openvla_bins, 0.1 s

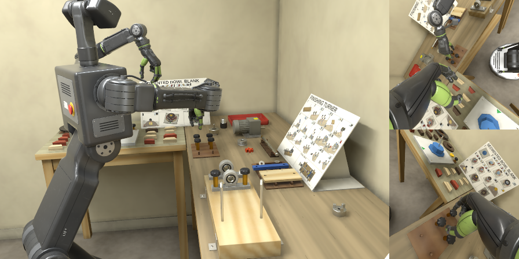R 7 -19 1615, 4 95 30, -55 -23 80, 29, tips 15 17 124, 15 78 125, 6 44 74, -10 41 66, -22 39 60. L -224 -245 1622, -28 88 39, -91 -37 19, 40, tips 15 -19 124, 23 -75 126, 6 -74 125, -10 -41 66, -21 -39 60. Base. Camera 1407, -5 -95 -29

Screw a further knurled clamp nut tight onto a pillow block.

128 128 129 128 128 128 77 128 128 128 128 128 128 128 128 128 128 128 128 128 128 128 128 128 129 128 128 128 107 128 128 128 128 128 128 128 128 128 128 128 128 128 128 128 128 128 128
